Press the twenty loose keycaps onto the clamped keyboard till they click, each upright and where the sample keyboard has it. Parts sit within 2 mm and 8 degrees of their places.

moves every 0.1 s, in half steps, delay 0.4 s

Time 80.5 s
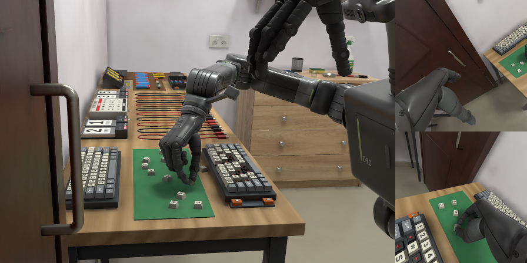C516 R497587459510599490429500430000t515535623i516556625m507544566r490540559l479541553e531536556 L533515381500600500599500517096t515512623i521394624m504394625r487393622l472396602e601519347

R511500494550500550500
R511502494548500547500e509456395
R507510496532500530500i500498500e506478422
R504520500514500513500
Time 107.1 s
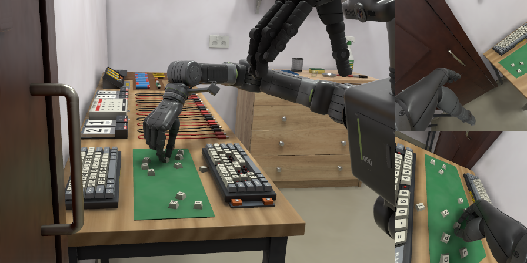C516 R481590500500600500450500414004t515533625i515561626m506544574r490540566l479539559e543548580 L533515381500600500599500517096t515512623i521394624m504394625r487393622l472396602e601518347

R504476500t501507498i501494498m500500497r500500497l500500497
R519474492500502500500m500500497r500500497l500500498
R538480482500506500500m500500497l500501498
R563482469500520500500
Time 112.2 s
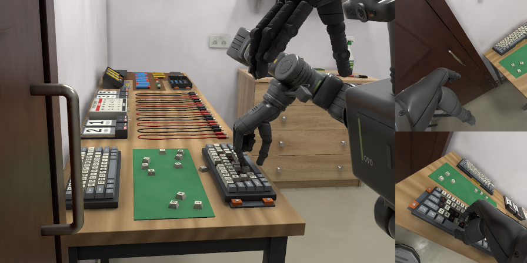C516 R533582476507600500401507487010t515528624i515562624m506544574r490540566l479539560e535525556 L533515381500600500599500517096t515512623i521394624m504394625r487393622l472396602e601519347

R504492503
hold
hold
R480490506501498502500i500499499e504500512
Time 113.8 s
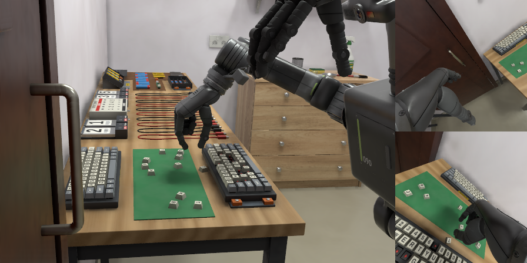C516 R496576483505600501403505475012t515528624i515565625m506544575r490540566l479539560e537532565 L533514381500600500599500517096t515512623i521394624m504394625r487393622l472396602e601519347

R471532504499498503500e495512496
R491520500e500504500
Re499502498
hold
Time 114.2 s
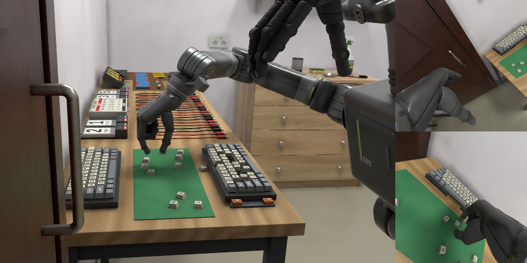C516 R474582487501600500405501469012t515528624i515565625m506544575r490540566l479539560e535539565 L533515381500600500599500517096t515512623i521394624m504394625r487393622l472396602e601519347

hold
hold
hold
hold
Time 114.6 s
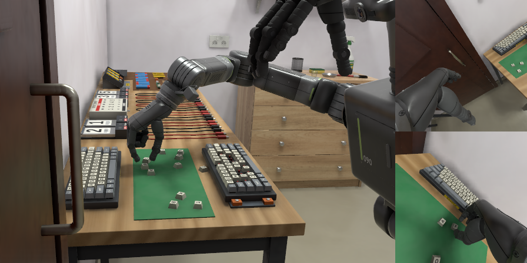C516 R470587487500600500405500468012t515528624i515565625m506544575r490540566l479539560e534541564 L533514381500600500599500517096t515512623i521394624m504394625r487393622l472396602e601518346

R503496501
hold
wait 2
R501514502500502500500t500505500i500496500
R501528502500504500500
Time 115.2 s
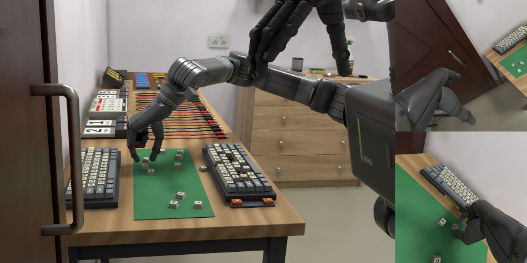C516 R470586487500600500405500468012t515528624i515565625m506544575r490540566l479539560e534541564 L533515381500600500599500517096t515512623i521394624m504394625r487393622l472396602e601518346

R501526502t500505500i500496500
R501510502t500505500i500496500
Rt500505500i500496500
R503498501t500506499i500498500
R501488502t500505498i500497499m500500499l500500499
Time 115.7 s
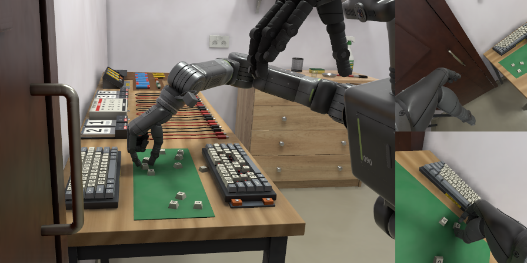C516 R470590487500600500405500469006t515532624i515562625m506544575r490540566l479539560e534542564 L533515381500600500599500517096t515512623i521394624m504394625r487393622l472396602e601518346

R503478501t501505498i501495498m500500497r500500497l500500498
R517474498t501505498i501493498l500500497
R535482493m500500497r500500497
R558490485500504500500t500506499m500500497r500501497l501501498
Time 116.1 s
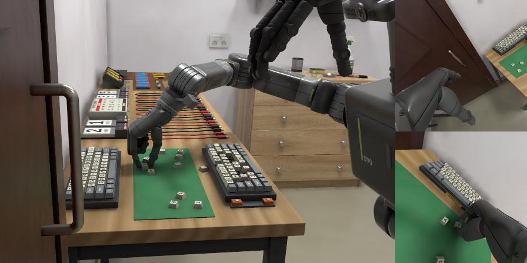C516 R470590487500600500405500470003t515534625i515560626m506544575r490540566l479539560e533543564 L533515381500600500599500517096t515512623i521394624m504394625r487393622l472396602e601518346

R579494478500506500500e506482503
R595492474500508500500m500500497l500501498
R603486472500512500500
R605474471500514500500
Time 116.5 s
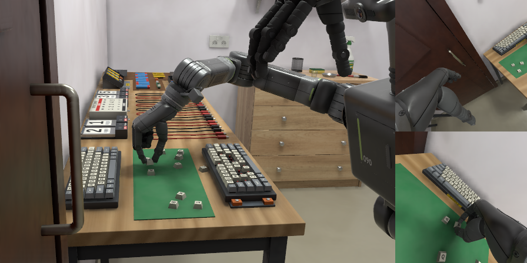C516 R474587486500600500405500470003t515534624i516559625m506544571r490540562l479539557e534541565 L533515381500600500599500517096t515512623i521394624m504394625r487393622l472396602e601518347

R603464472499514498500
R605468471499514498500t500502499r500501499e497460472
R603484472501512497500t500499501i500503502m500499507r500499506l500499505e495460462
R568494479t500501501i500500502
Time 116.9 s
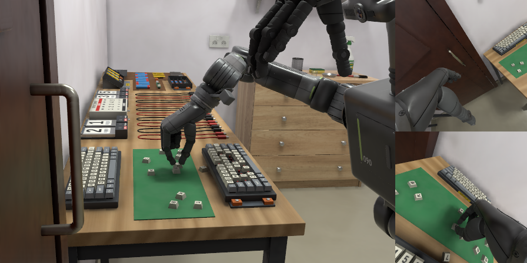C516 R493585481499600500403499476000t515538624i516555624m506544568r490541561l479540555e535538565 L533514381500600500599500517096t515512623i521394624m504394625r487393622l472396602e601519347

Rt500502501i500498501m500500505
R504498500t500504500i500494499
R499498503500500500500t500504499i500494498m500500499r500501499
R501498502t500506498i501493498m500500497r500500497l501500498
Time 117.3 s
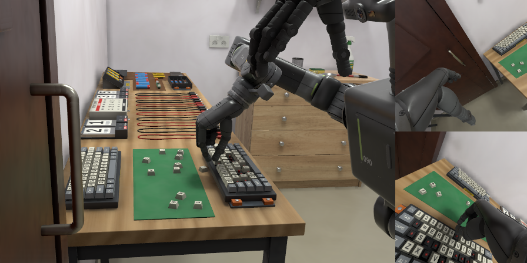C516 R514580475499600500401499485000t515539624i516556626m506543573r490540565l478539558e535529559 L533514381500600500599500517096t515512623i521394624m504394625r487393622l472396602e601518347

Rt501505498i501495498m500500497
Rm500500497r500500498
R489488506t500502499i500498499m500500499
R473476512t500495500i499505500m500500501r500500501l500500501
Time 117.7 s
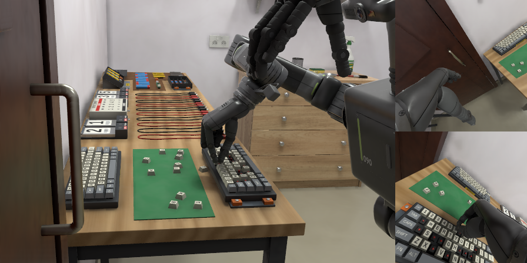C516 R514580475500600500401500485000t515541625i516553626m506544574r490540566l478539559e535529558 L533515381500600500599500517096t515512623i521394624m504394625r487393622l472396602e601519347

R440476523t500489500i499511500m500500503r500500502l500500502
R410488535t500488500i499511500m500500503
R401512540i499508500r500500502
R414536535e499532519
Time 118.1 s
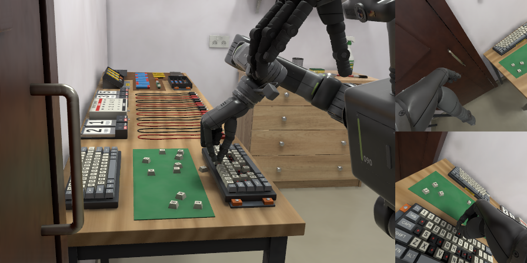C516 R511578475500600500401500485000t515540624i516554625m506544571r491540564l479539558e535529559 L533515381500600500599500517096t515512623i521394624m504394625r487393622l472396602e601518347

R442546522e497528511
R472542511e496522505
R493526504e497514504
hold
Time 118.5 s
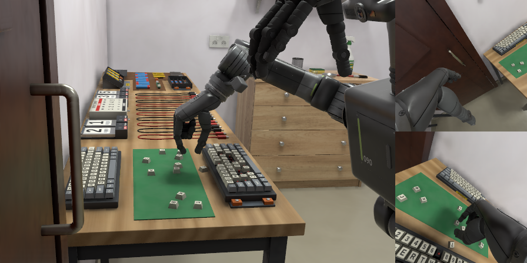C516 R495579481500600500401500485010t515529624i515564625m506544574r491540566l479539559e536533563 L533515381500600500599500517096t515512623i521394624m504394625r487393622l472396602e601519347

hold
hold
R503514501500502500500t500501500
R501528502500504500500t500505500i500496500
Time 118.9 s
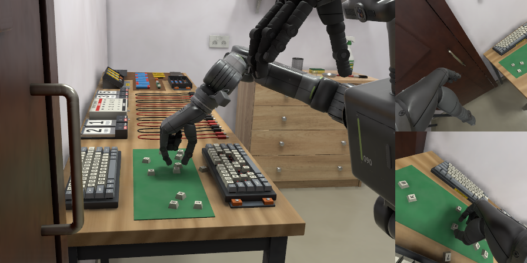C516 R490587483500600500401500485011t515528624i515565625m506544574r491540566l479539559e535537564 L533515381500600500599500517096t515512623i521394624m504394625r487393622l472396602e601519346

R501526502500504500500
R501508502t500504500i500496500
Rt500503500i501496500
R503498501t500503500i501495500
R503488501t500504500i501494500
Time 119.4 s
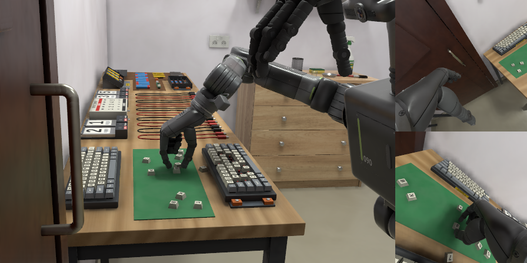C516 R490589483500600500401500487009t515530624i515564625m506544574r491540566l479539559e534539564 L533514381500600500599500517096t515512623i521394624m504394625r487393622l472396602e601519347

R506478499t500501500i500497499
R519472497t500505498i500495498m500500498r499500498l500500498
R534472491m500500497r500500497
R557468483t501507498i501494498m500500497r500500497l500500497e503474494
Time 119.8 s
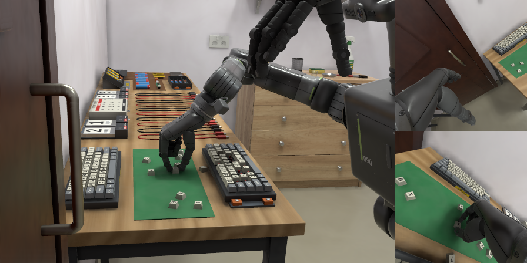C516 R489590483499600500401499488004t515534624i516561626m506544574r491540566l479539559e534539564 L533515381500600500599500517096t515512623i521394624m504394625r487393622l472396602e601519347

R575462475m500500497r500500497e503464485
R595466470
R605480467i501494499m500500497r500501498l500501498
R606494468501502497500
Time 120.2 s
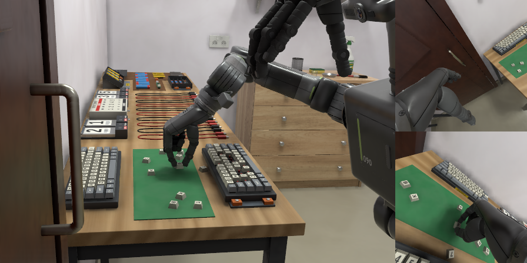C516 R493586482500600500401500488002t515534624i516559626m506544572r490540565l479539558e535537564 L533515381500600500599500517096t515512623i521394624m504394625r487393622l472396602e601519347

R595496470e492470459
R574500476r500501499
R549502485
R524502494
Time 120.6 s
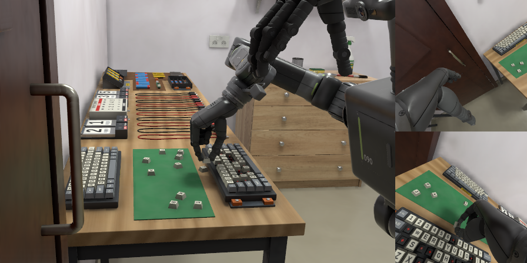C516 R510580477499600500401499488002t515535624i516559626m507544569r490540562l479540555e535531560 L533514381500600500599500517096t515512623i521394624m504394625r487393622l472396602e601518346

hold
hold
hold
hold
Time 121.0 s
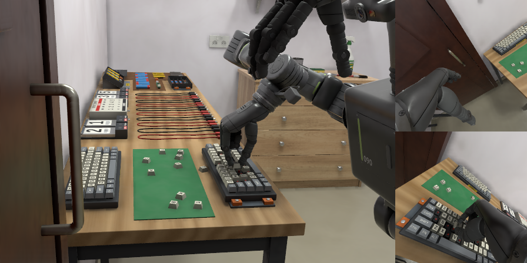C516 R525581471500600500401500488002t515535624i516559626m507544568r490541560l478540554e533526552 L533515380500600500599500517096t515512623i521394624m504394625r487393622l472396602e601519347

hold
hold
hold
R500498504
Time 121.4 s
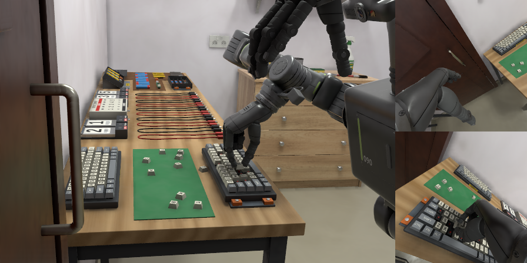C516 R526581471500600500401500488002t515535624i516559626m507544568r490541560l478540554e533526551 L533515381500600500599500517096t515512623i521394624m504394625r487393622l472396602e601518347

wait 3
R503504501500498500500t501504499i501495498
R504506503t500501500i500498500
R504506503498498501500t500499500i500501500
R502500504498498501500t500499500i500501500
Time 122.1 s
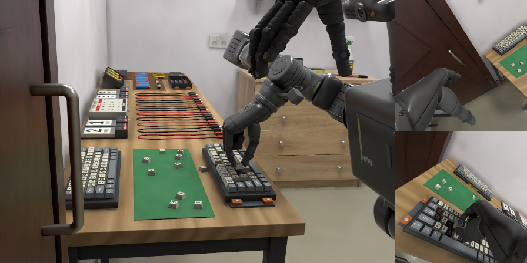C516 R526581471501600500401501488002t515535624i516559626m507544568r490541560l478540554e533526552 L533515381500600500599500517096t515512623i521394624m504394625r487393622l472396602e601518347

Rt500499500i500503500
Rt500498500i499503500
R501500502t500495500i499508500m500500501r500500501l500500501
Ri499508500m500499503r500499503l500500502
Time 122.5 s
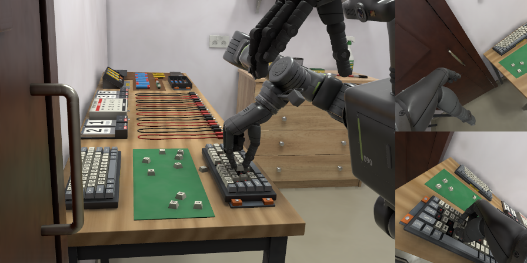C516 R526582471500600500401500487004t515533625i516559626m507544568r490541560l478540554e533527552 L533515381500600500599500517096t515512623i521394624m504394625r487393622l472396602e601518347

Rt500498500i499508500m500499504r500499504l500500503
Rr500499503l500500502
R504494503501500497500i499504500m500500502r500500502l500500502
R512488505502500492500m500500502r500500502
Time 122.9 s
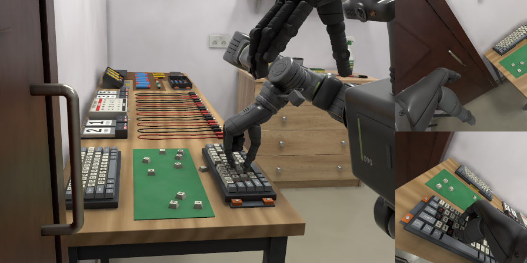C516 R526582471500600500401500486009t515529625i516562625m507544568r490541561l478540555e533527553 L533515381500600500599500517096t515512623i521394624m504394625r487393622l472396602e601518347

R519486506502500487500i499500500
R522490507502500487500i500497500m500501502l501499501
R517500507502500490500l501499501
R509510504
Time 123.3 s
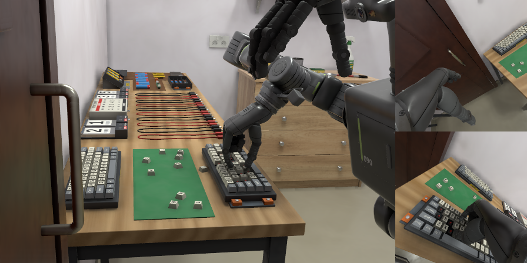C516 R526582472502600500401502487013t515528625i515569625m507543572r490540565l478540558e533527553 L533515381500600500599500517096t515512623i521394624m504394625r487393622l472396602e601519347

R504520503i500498500
R501528502
R505532502
Ri500501501
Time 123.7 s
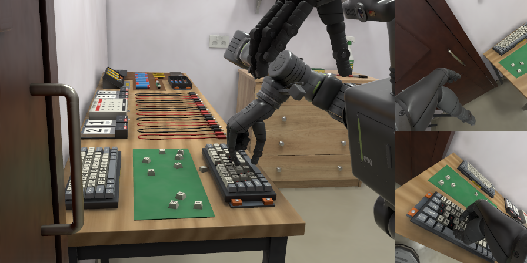C516 R530581473509600502401509487012t515528625i515567625m507544574r490540566l479539559e533526553 L533515381500600500599500517096t515512623i521394624m504394625r487393622l472396602e601518347

R507518505
R507502505i499506503
R507486505i499507503
R506472503i499507502
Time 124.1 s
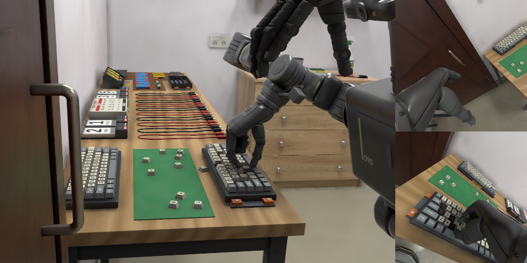C516 R529582472507600500401507487009t515528625i516561624m507544575r490540566l479539559e533528553 L533515381500600500599500517096t515512623i521394624m504394625r487393622l472396602e601518346

R504470503
R504480503i500499499
hold
Ri500498499
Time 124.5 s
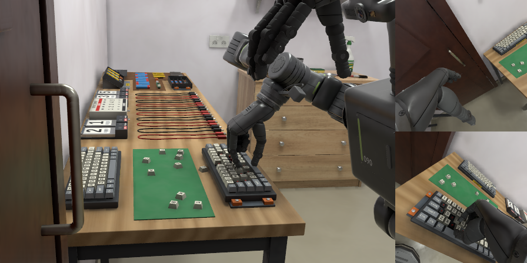C516 R530580473509600502401509487012t515528625i515567627m507544575r490540566l479539559e533527553 L533515380500600500599500517096t515512623i521394624m504394625r487393622l472396602e601519347

hold
R499496503
R486488508498496501500e508498514
R468482517499490503500
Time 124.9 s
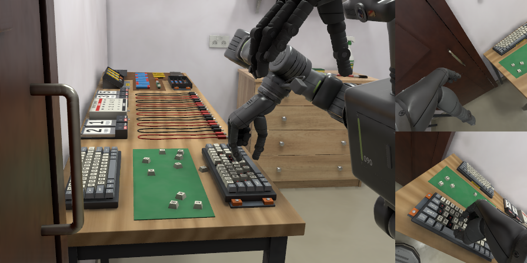C516 R530578473509600502401510487012t515528625i515566626m507544575r490540566l479539559e534526553 L533514381500600500599500517096t515512623i521394624m504394625r487393622l472396602e601518347

R439482530498480505500
R418488542498472505500
R406496548497468506500
R404506549497468506500
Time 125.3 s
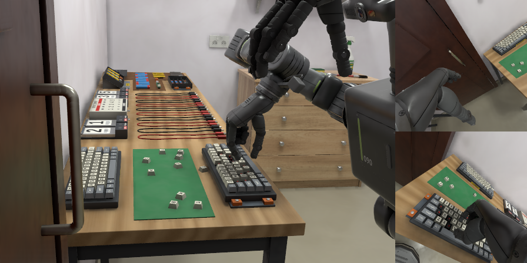C516 R528576473509600502402509485011t515528625i515565625m507544575r490540566l479539559e534525554 L533515380500600500599500517096t515512623i521394624m504394625r487393622l472396602e601518347

R405516547498468508500e521542552
R408524545498468508500
R422532540497472506500
R437540534497478506500
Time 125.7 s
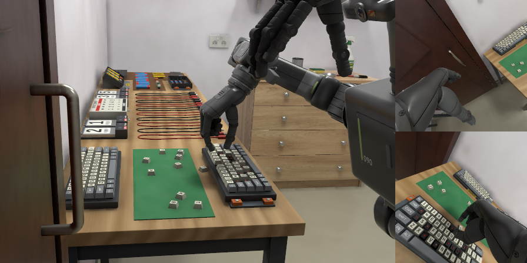C516 R512575481506600502406506467011t515528625i515565625m507544575r490540566l479539559e538532566 L533515381500600500599500517096t515512623i521394624m504394625r487393622l472396602e601518347

R459540522498486505500
R481534510499494503500
R496518502
R500506500
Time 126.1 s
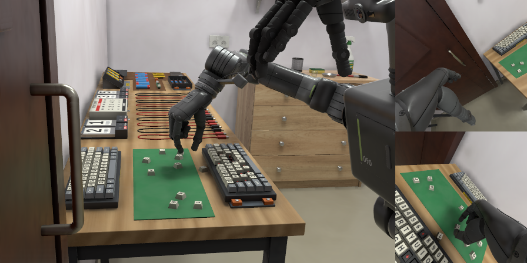C516 R494581489502600500414502448011t515528625i515565625m507544575r490540566l479539559e541540575 L533514381500600500599500517096t515512623i521394624m504394625r487393622l472396602e601519347

hold
hold
hold
R503514501t500503500i500497500
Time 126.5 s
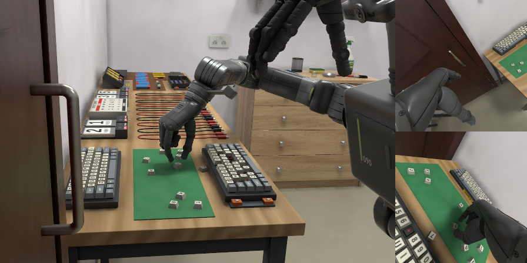C516 R490587491500600500417500445011t515528625i515565625m507544575r490540566l479539559e542545577 L533514381500600500599500517096t515512623i521394624m504394625r487393622l472396602e601519347

R504528500500502500500t500506500i500495500
R504526500
R503508501500502500500t500505500i501495500
Rt500506500i501495500
R501500502t500502499i500499499
R501490502t500506498i500495498m500500498r500500499l500500499
